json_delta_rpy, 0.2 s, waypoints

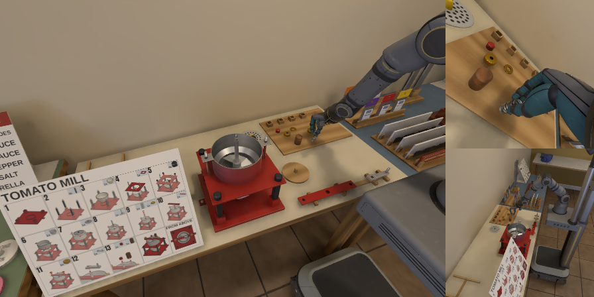R 529 44 836, 0 0 -100, 100 -10 0, 11, tips 11 26 106, 16 49 106, 3 51 107. Base. Camera -19 595 1409, 71 -19 -68, -31 -95 -6

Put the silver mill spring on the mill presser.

{"arm": {"position": {"x": 0.0, "y": 0.6, "z": 7.6}, "grip": 0.00, "thumb": {"thumb_x": 0.3, "thumb_y": 13.8, "thumb_z": -3.9}, "index": {"index_x": -0.1, "index_y": -2.8, "index_z": -0.8}, "middle": {"middle_x": 0.5, "middle_y": -9.2, "middle_z": -3.6}}, "base": {"forward": 0.0, "left": -0.2, "turn_left": 0.0}}
